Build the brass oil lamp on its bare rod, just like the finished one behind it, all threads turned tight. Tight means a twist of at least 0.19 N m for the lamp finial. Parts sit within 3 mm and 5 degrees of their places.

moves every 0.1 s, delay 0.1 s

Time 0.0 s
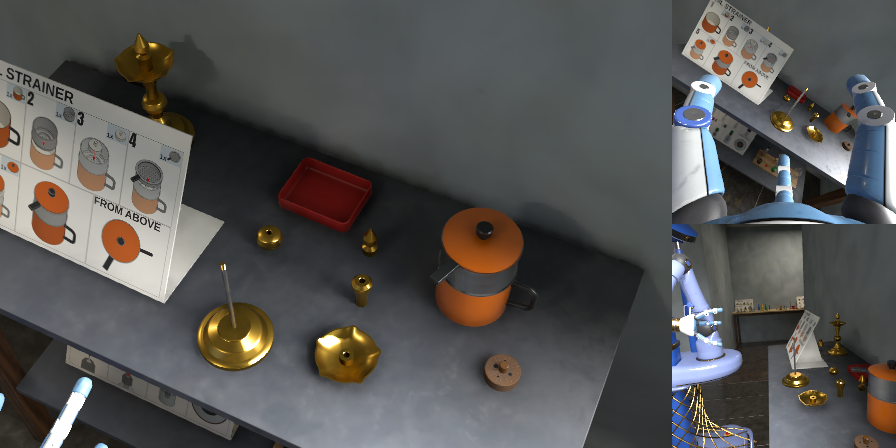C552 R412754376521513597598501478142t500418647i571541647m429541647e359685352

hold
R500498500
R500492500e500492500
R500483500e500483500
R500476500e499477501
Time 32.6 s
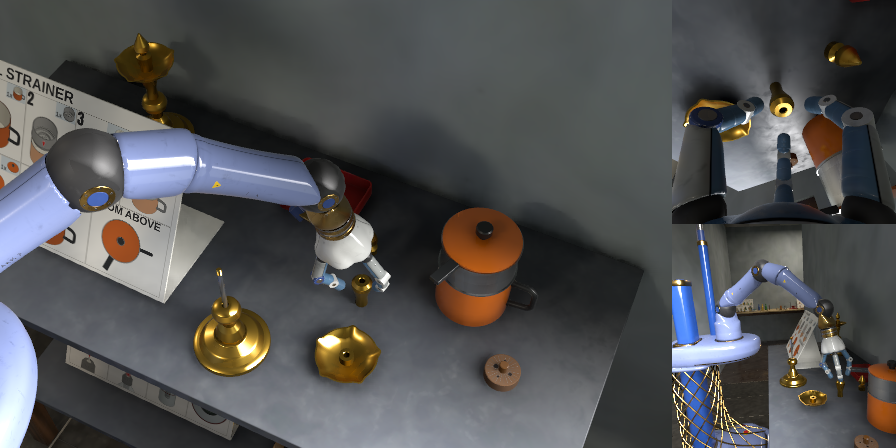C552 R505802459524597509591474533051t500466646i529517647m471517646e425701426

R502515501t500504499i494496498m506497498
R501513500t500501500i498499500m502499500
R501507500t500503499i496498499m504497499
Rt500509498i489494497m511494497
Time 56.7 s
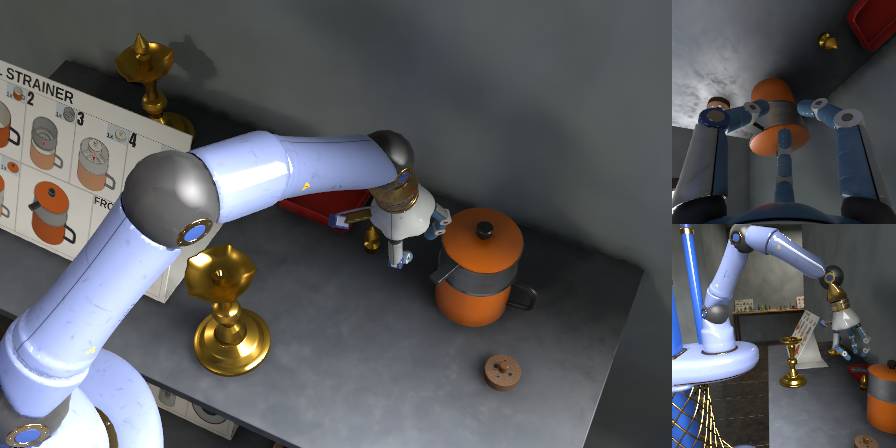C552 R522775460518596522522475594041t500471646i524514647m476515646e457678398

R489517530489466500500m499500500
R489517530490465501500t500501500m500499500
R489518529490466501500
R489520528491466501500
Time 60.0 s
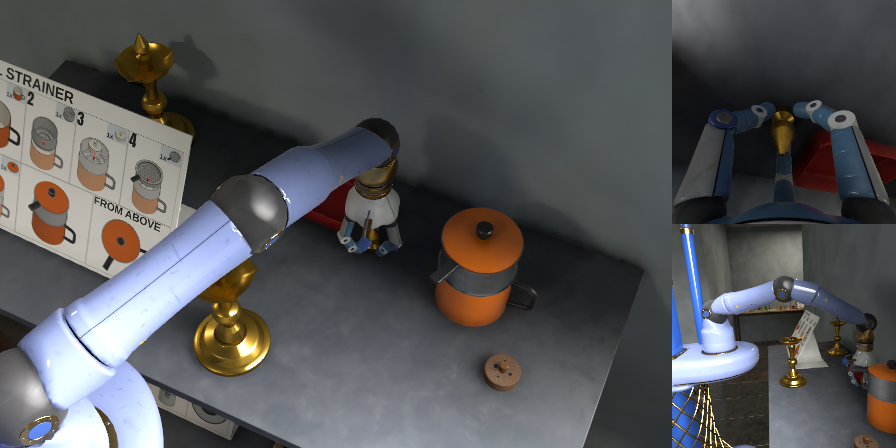C552 R511816486500600500424500565024t500481647i516510647m481511647e469720425

R500500500t500499500i495497500
Ri498498500
Rt500507497i494496496m508495496
Rt500512496i488493493m514492494
Rt500511496i489494494m512493495
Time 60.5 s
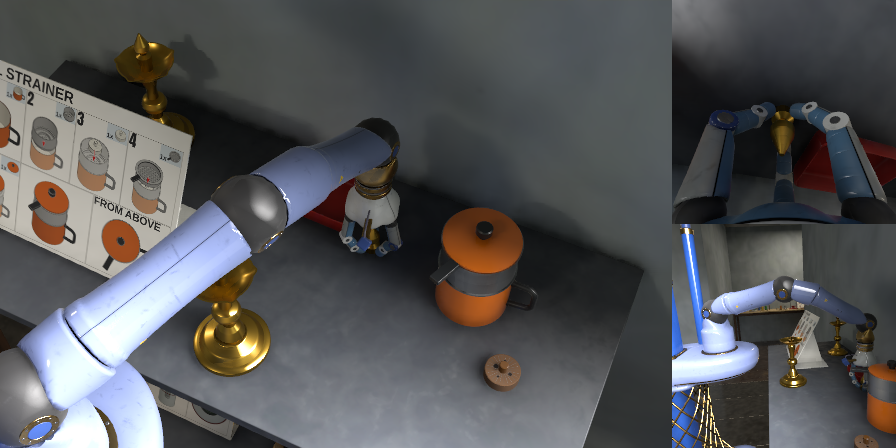C552 R511817486500600500424500565020t500482647i514508646m483511646e469720425

R500496500t500510495i488493493m513492493
R500490500
R498480499
R496468496t500510496
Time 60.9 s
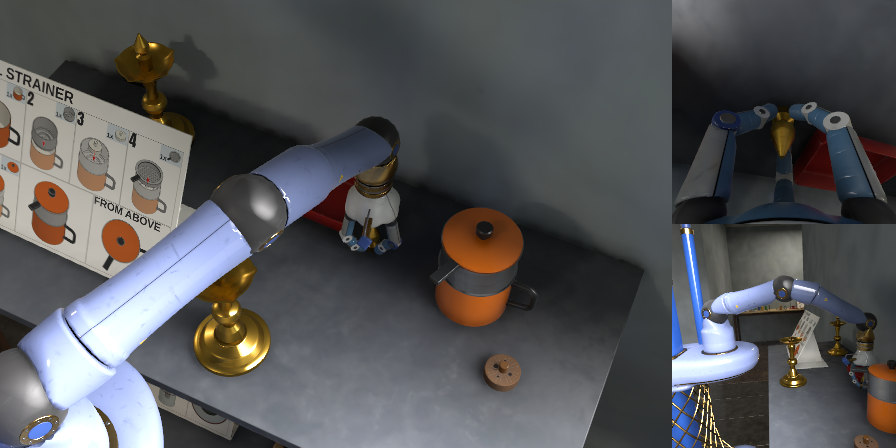C552 R510813486500600500424500565019t500483646i513507646m483510646e468718425

R490457491500496500500t500511495i487494493m514491493
R483452486500490501500t500512495i485493492m516490492
R476450481500484501500t500514494i484492491m517489491e492452473
R472452478499478501500t500514493i483491490m518489490
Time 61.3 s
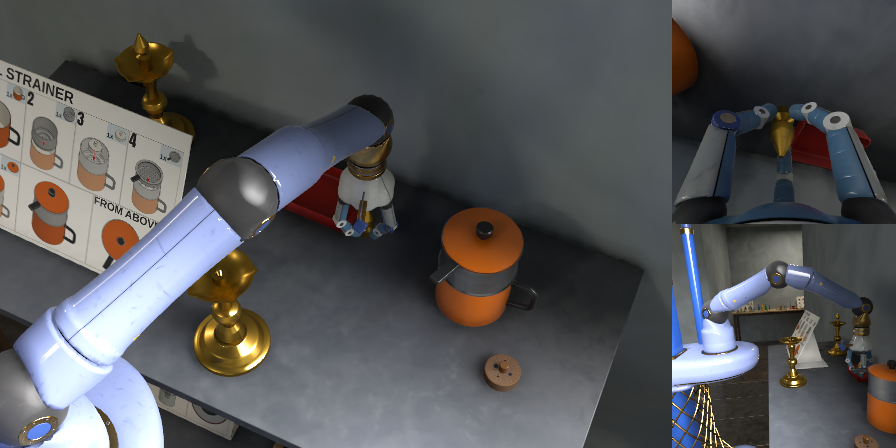C552 R504794481500600501416500555019t500483646i513508646m483510646e465700417

R469454475499473501500
R467456474499471501500
R465459472500471501500
R463462472500472502500
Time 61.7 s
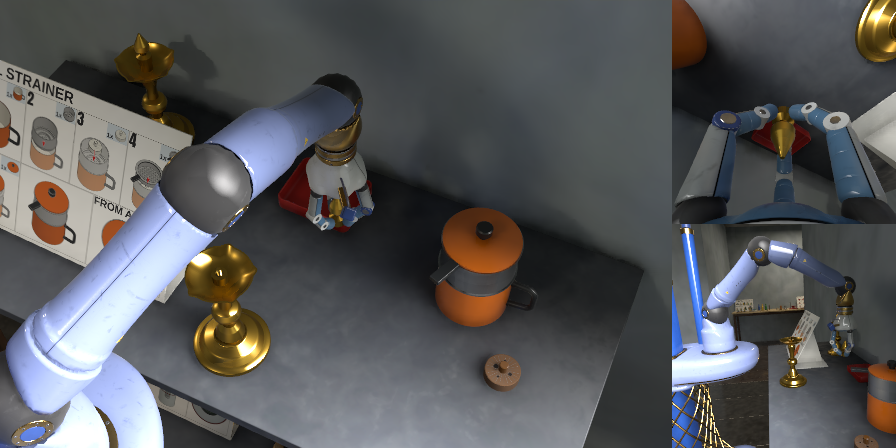C552 R492778472501600500403501523019t500483646i513508646m483511646e458681403

R461464470499471502500
R460468469499471501500
R459471467499471501500
R458474466499473502500
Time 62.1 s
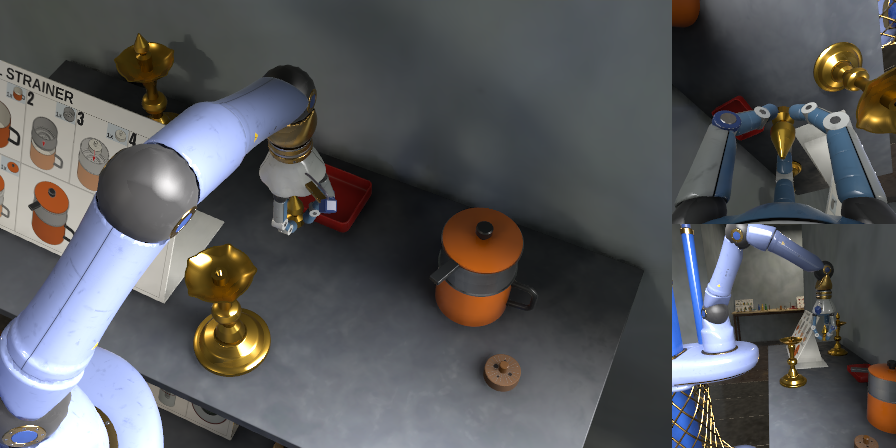C552 R474763457501600501403501478019t500483646i513508646m483511646e444667389

R457479465500477502500
R457485465500482501500
R463493469499489501500
R474500478
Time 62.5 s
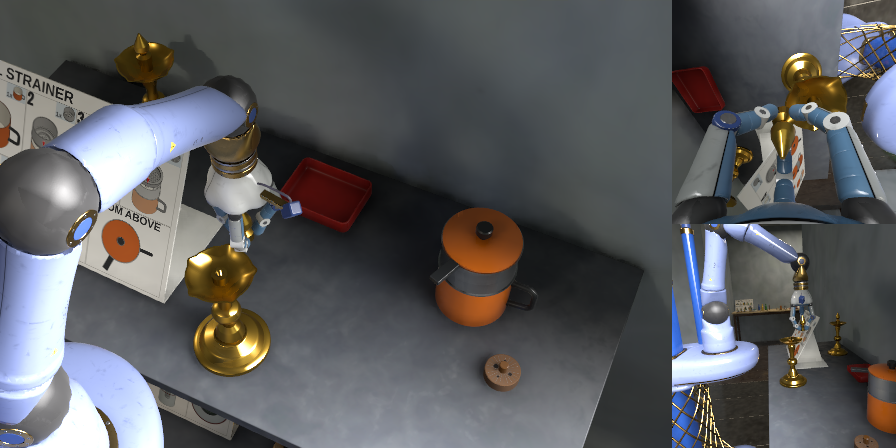C552 R459758444501600501411502454019t500484646i513508646m483511646e420657381

R486506488499498502500i483492491
R494511494
R498511498
hold
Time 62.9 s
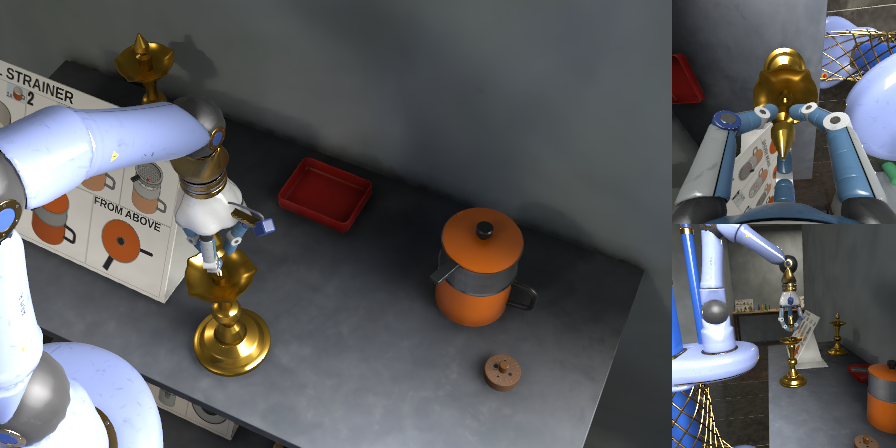C552 R453761440500600500412500452019t500484646i513508646m483511646e416657381

hold
hold
R501502500
R501505499
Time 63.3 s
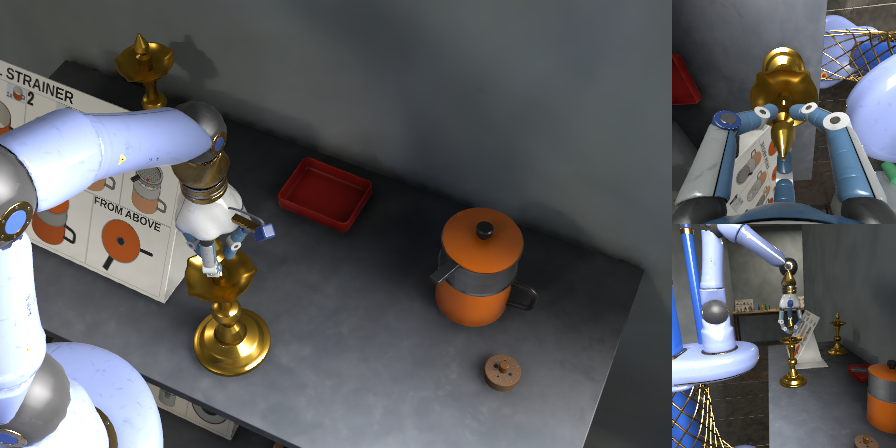C552 R453762440500600500412500452019t500484646i513508646m483511646e417657381

R501506498
R501506498
R500507499t500513494i483493491m519489490
R500508500
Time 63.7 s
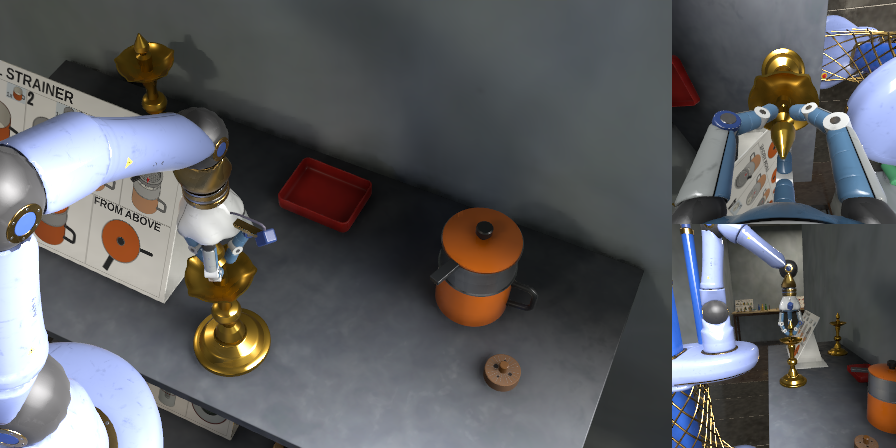C552 R454765439500600500412499452019t500484646i513508646m483511646e420657381

R500507500
R500505500500502500500
R500503500500511500500
R500501500500523500500m520489489
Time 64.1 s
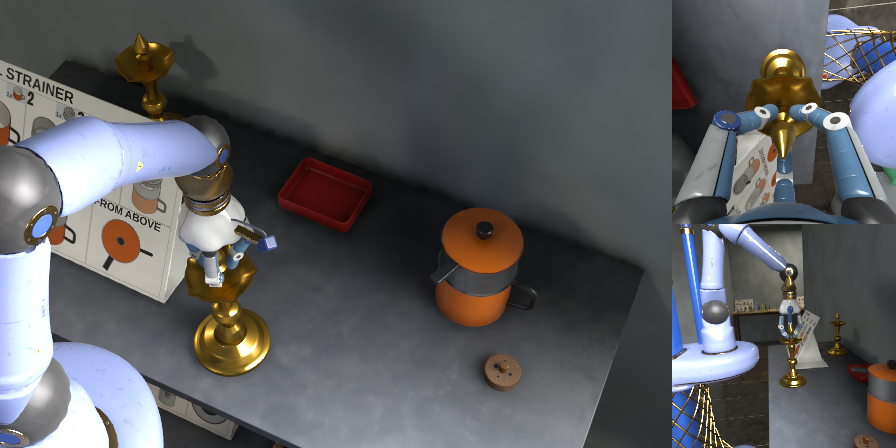C552 R454768439499600500409499457019t500484646i513508646m483511646e422658382

R499500499500539500500
R499500499499550500500
R499500500499556500500
R499500500499558500500
